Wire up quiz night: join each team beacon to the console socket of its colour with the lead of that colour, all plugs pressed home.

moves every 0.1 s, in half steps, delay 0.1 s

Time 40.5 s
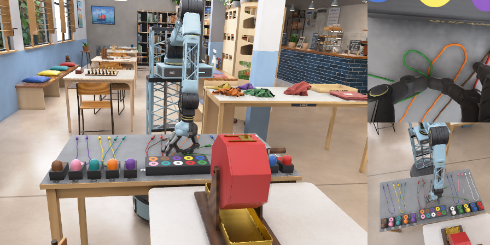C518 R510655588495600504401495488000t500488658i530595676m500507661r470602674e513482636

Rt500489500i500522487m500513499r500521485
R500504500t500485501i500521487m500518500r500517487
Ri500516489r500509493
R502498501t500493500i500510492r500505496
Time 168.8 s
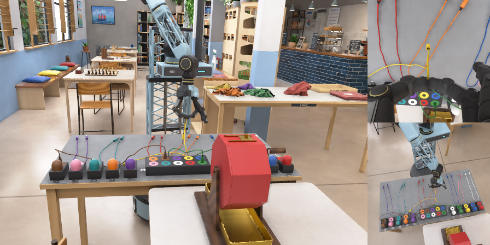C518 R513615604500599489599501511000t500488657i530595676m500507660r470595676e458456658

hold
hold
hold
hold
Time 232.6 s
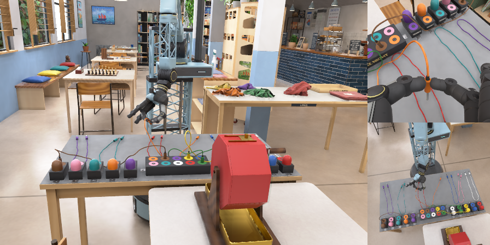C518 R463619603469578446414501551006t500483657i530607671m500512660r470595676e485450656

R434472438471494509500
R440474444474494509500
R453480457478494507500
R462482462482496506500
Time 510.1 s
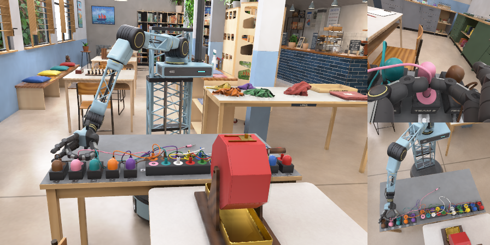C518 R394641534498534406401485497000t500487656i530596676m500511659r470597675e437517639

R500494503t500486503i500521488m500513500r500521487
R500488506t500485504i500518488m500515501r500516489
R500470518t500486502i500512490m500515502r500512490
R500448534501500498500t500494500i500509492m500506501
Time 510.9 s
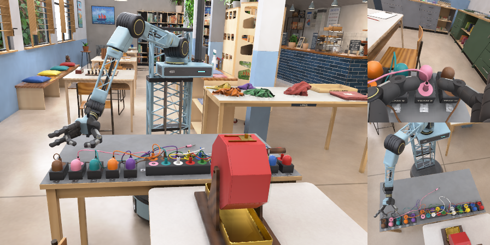C518 R394627545498539408400491498030t500472657i530620661m500526660r470624657e437499644

R555458577530516481500i500503497
R579482565529524488500i500503497
R596504554529528494500i500506494e600428494
R604514547530530496500e619444484
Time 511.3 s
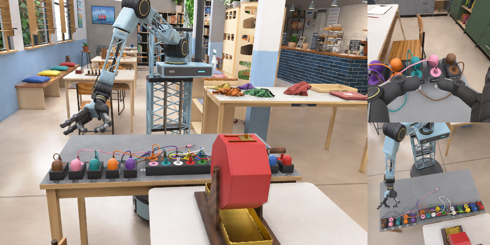C518 R403619560494555417400504509030t500472658i530618663m500525660r470625657e445476649

R606520546527530497500e626458482
R603520546527528497500e626466485
R603520546528526495500e625472489
R600520544525526495500e619476494
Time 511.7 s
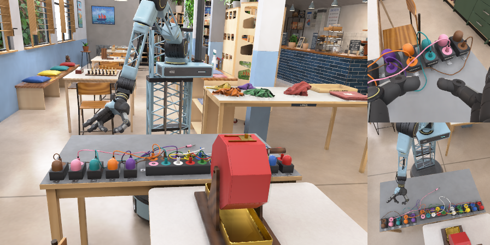C518 R426623571480571432405503531030t500472658i530619662m500525660r470625657e475465646

R581516535520520496500e593486496
R563514525515514495500e569492499
R559512527515514495500e560492501
R573516531516516493500e564490505
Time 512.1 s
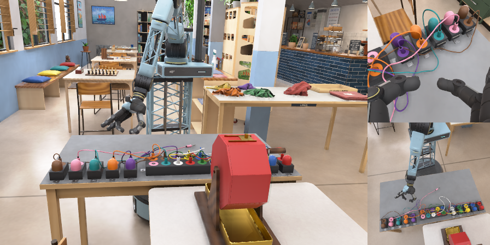C518 R441626578475579445410503544030t500472658i530619662m500525660r470625657e490463645

R591516539520516489500e564486508
R600520544523518483500e557486510
R597518544523518480500
R590518540523518480500
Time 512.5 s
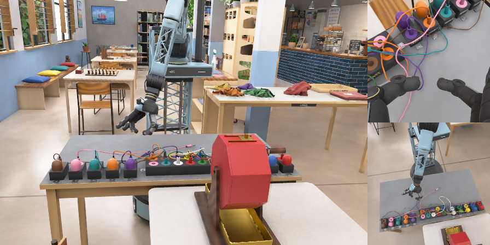C518 R460630586477588459416504555030t500472658i530619662m500525660r470625657e501460647

R569514530520512483500
R553512522516508485500
R551512523516510482500
R563514531518514479500
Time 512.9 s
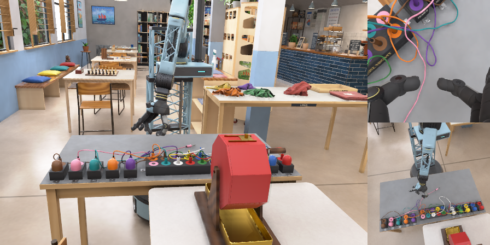C518 R473632591484594470421506562030t500472658i530619662m500525660r470625657e502459648

R575514533524516476500
R578516532525516474500
R573516531528516474500
R569516533528516474500
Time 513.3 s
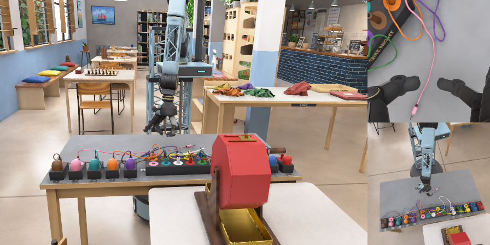C518 R489636599499599487431508572030t500472658i530619662m500525660r470625657e495459647

R567514529528518474500e451524487
R563516528529518475500e449530483
R559516527529518475500e453536478
R560516528529516475500
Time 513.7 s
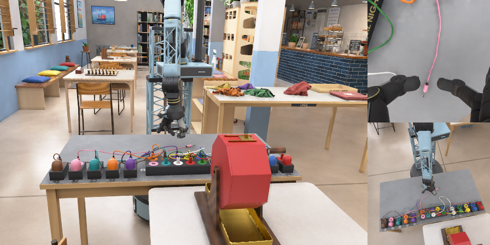C518 R503639605515599506442504581030t500472658i530619662m500525660r470625657e488465644

R560522531529518475500
R555528531527516475500
R537540534518512482500
R518544531512506489500
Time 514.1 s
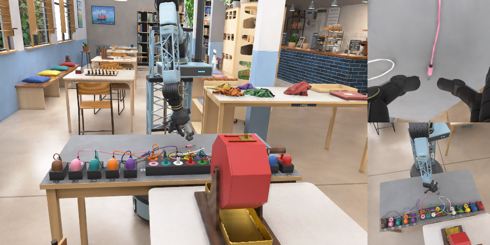C518 R514642610530593519451498587030t500472658i530619662m500525660r470625657e483471640

R506532521
R502514507
hold
hold
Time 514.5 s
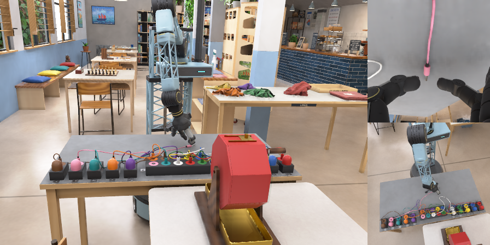C518 R517649615535591523453495588030t500472658i530619662m500525660r470625657e479478637

hold
R500524500500502500500t500503500m500497500
R500546500t500505500m500495500
R500552500500502500500m500495500
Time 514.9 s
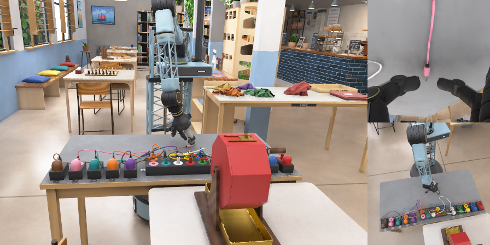C518 R517652615535591523454495589027t500474658i530619662m500524660r470625657e479482636

R501536498t500504500m500495500
R502518501498502499500t500503500m500495500
R502510501t500503500m500495500
Rm500495500
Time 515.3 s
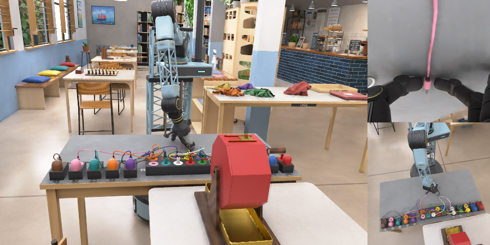C518 R517657614535591524455494589017t500478657i530622659m500519660r470625657e480485634

Rt500503501m500495500
Rt500503501m500495500
Rt500504501m500495500
Rt500499500m500499499
